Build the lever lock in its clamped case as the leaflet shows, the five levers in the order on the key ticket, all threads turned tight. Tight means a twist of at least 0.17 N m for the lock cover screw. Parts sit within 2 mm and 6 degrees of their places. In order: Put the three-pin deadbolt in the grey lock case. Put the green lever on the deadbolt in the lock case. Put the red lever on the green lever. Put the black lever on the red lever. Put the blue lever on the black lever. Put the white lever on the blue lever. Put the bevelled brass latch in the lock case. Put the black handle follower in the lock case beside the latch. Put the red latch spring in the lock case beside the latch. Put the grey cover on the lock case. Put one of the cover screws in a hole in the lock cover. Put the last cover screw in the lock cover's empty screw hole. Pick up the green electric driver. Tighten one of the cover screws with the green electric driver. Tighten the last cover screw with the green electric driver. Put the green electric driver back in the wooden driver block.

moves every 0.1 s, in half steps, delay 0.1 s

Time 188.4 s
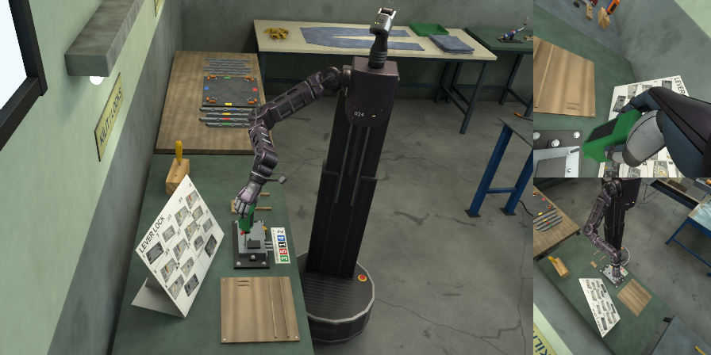C536 R503764567493600502447498415036t512513604i517562605m503562605r488563601l477558592e511717653

hold
Rt505533490
R501518501
hold
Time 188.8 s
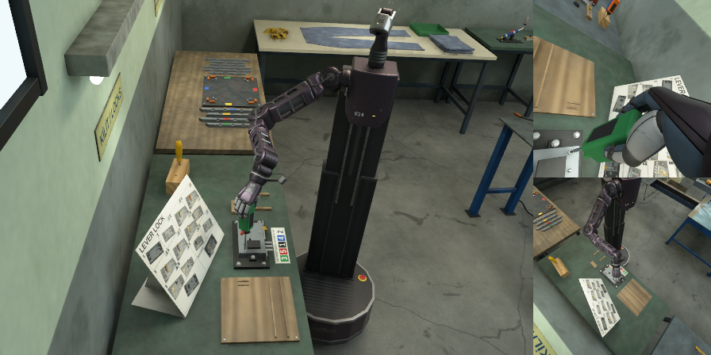C536 R503764567493600502447498415036t512513604i517562605m503562605r488563601l477558592e511717653

R501520501
hold
hold
Rt513535490i499488497
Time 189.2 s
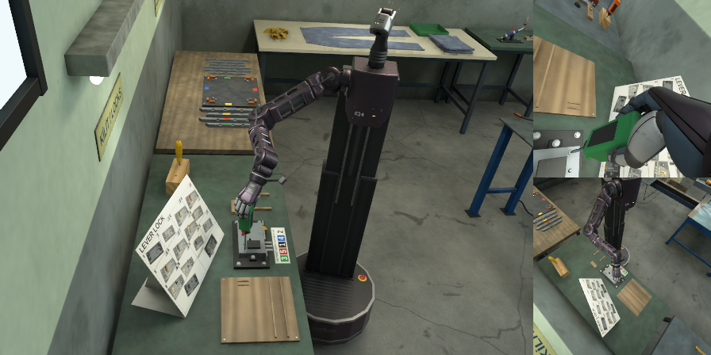C536 R503764567493600502448498415036t503511603i518558605m504562605r489566601l477558592e511718653

Rt520537490i499491498r499493498
R499518501
Rt521537489
R500520500
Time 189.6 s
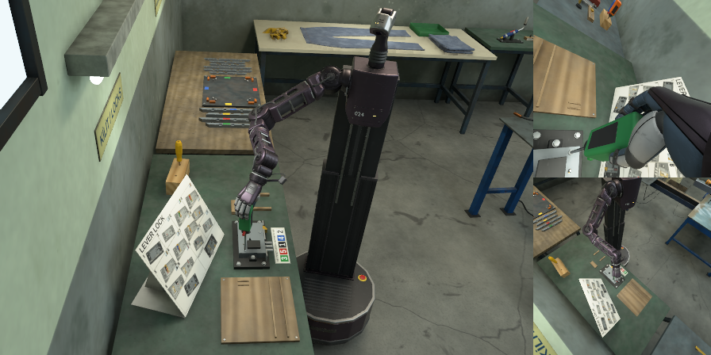C536 R503764567493600502449498414036t503511603i518558605m504562605r489566601l477558592e511718653

Rt522538489r499494499
hold
hold
hold
R501520501
Rt522537488r499494499
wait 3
Ri498488497
hold
hold
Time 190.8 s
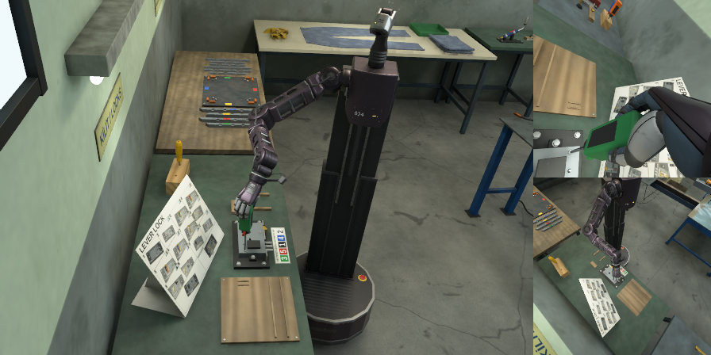C536 R503764567493600502449498414036t505512604i518559605m504563605r486567601l477558592e511718653

R501510501501494499500
R502504504501482499500
R502498504501474499500m498489497
R504494504503474500500
R504490504500472500500i499485496r502494499
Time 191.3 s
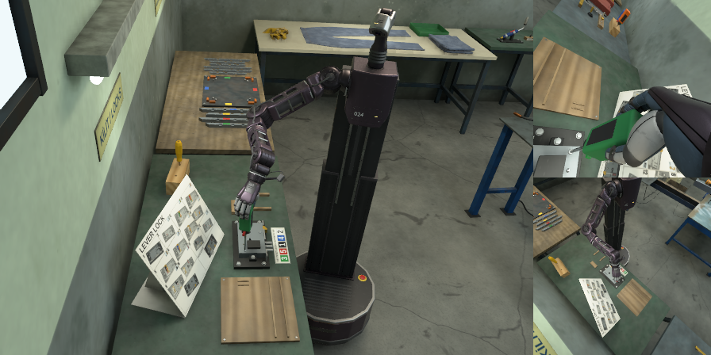C536 R503764567493600501459498409037t510513604i518561605m504563606r486566601l477558592e510716655

R504488504500472500500
R506488505499474501500
R506488505499476501500t512534488i499482496m500490497
R507488504497484500500
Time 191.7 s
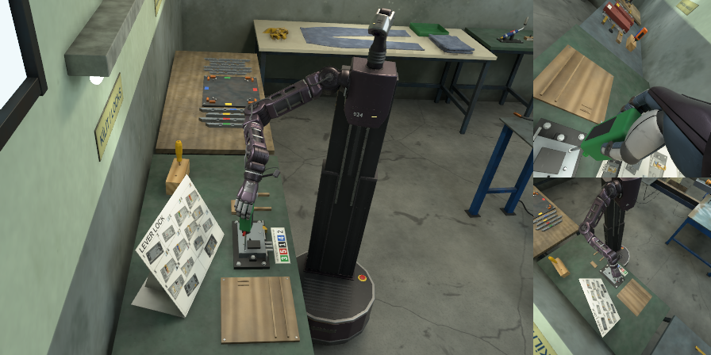C536 R503764568493600501478499402036t518514605i517563605m502563606r488563601l477558592e508714657

Rt507532489i499480495r501496500
Rt504531489m501490497
hold
Rt502531489r501496499
R504490504500498500500
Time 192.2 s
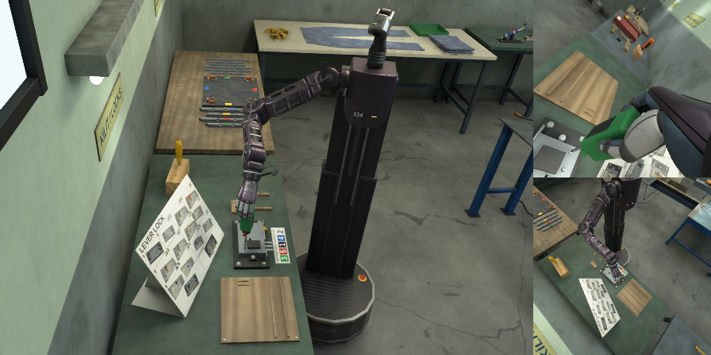C536 R503764568493600499486498401036t520515605i517564606m503563606r488562601l477558592e507713658

R504490504500488500500t501531490
R503490505500480500500
R503490505500476500500t499531490m501490497r501496499
R505492507500480500500t497531490
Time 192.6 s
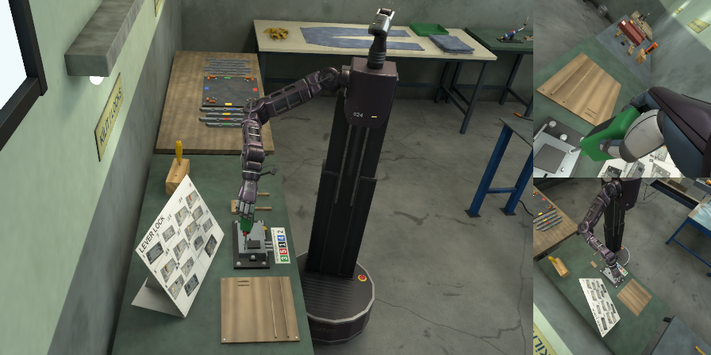C536 R503763568494600499494498400035t521516605i516564606m503562606r489560600l477558592e507712658

Rt494531490i501478494r501497499
hold
Rt493531490
hold
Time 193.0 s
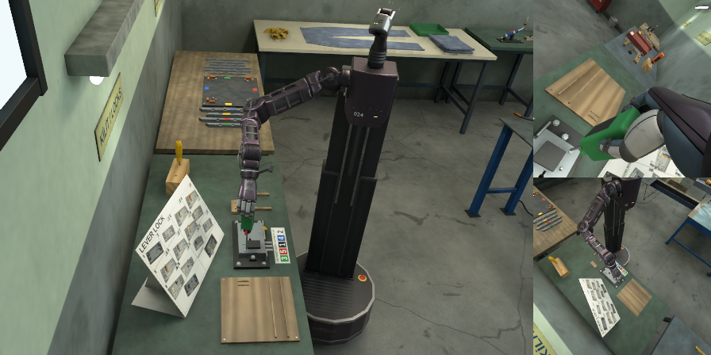C536 R503763568494600498503498400035t520515605i516563606m503562606r489560600l477558592e507711659

hold
Rt495532489i501480495
R506498503501498501500
hold
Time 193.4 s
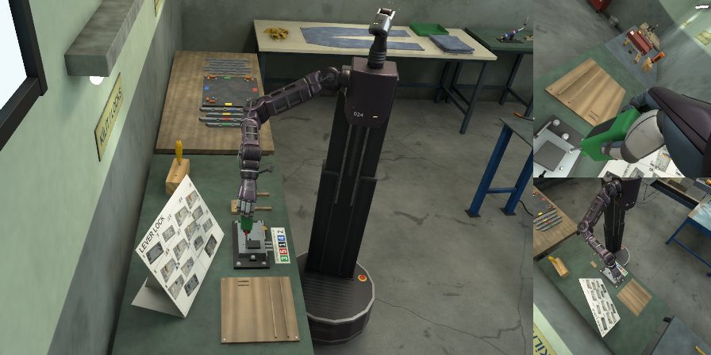C536 R504763568494600498502498400036t517514605i517563606m503562606r489561600l477558592e507711659

Rt497533489i500481495r500496499
hold
hold
R503476503
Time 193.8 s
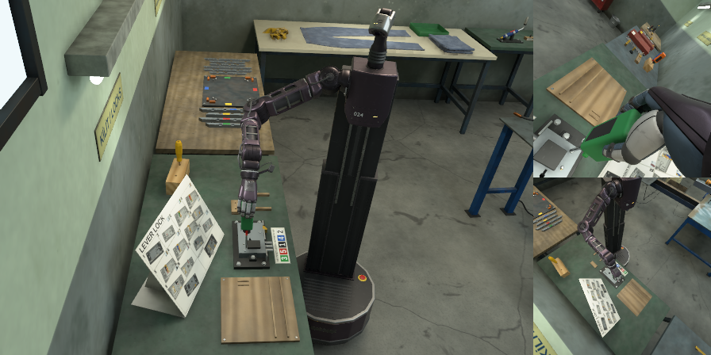C536 R504763568493600499503499400036t513514605i518562606m503563606r489563601l477558592e507711658

R503458511500502500500
R501452544500512500500
R497464584500524500500
R493470615500534500500
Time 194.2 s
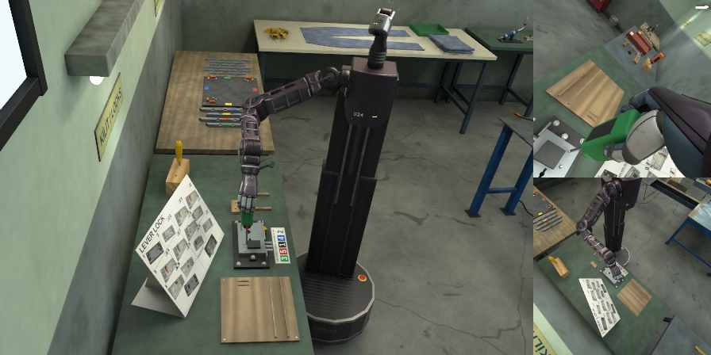C536 R504758571494600499501499400036t513514605i518562606m503563606r489563601l477558592e505709661

R491472627499536501500
R483476627500538500500
R474480622500540500500
R458482616501542499500
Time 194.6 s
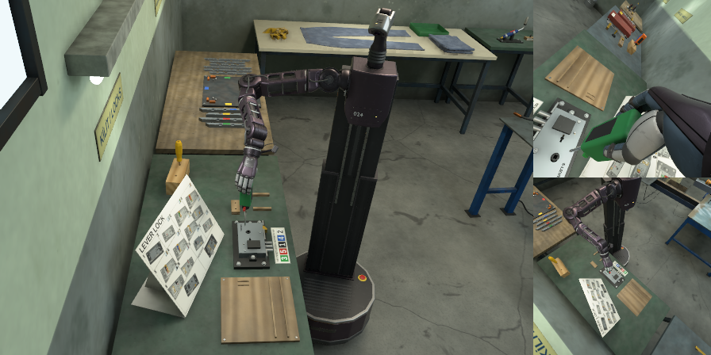C536 R501753593493600500478498402036t513514605i518562606m503563606r489563601l477558592e500692680

R446484608503544500500e511384550
R435486603503544500500
R427488599501544501500
R423492600501544501500
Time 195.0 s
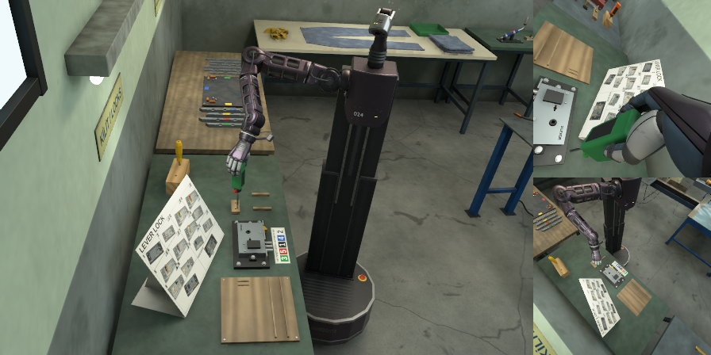C536 R492750614494600502452499412036t513514605i518562606m503563606r489563601l477558592e501670690

R423492598501546501500
R423496598500546500500
R424498596501544501500
R424504596501544501500
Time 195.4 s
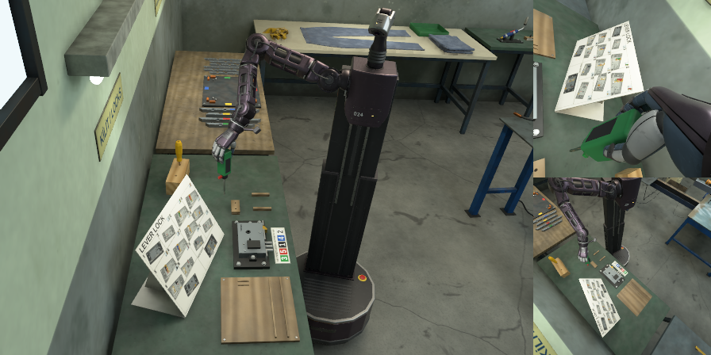C536 R477749633494600504429499430036t512514605i518562606m503563606r489563601l477558592e505660697

R424506596501544501500
R423506595501544501500
R420506592501544501500
R412508580501544501500
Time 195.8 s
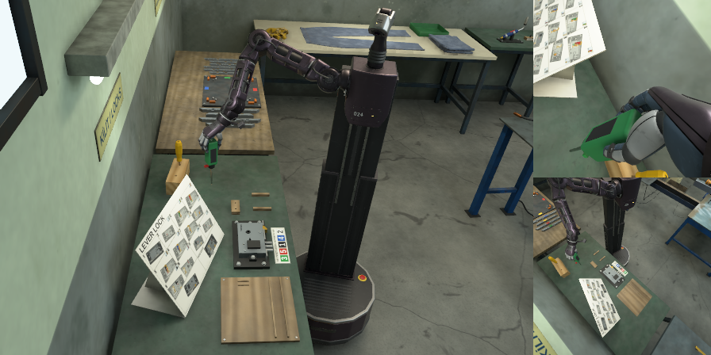C536 R462751651496600506412499453036t512514605i518562606m503563606r489563601l477558592e507658700

R403510566501542501500
R394508550503540500500
R389508537503536500500t501533489i499482495m501489496r500495500
R395506527501532501500
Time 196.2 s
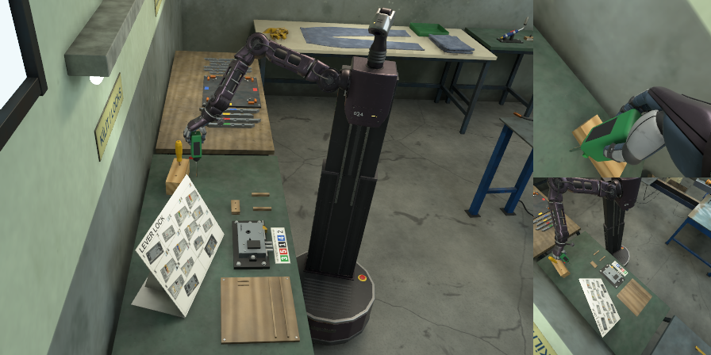C536 R443753666498600507402500480036t512514605i518562606m503563606r489563601l477558592e504661696

R409506523500526503500
R433504518500520503500
R457502512501514501500
R478500504501508501500
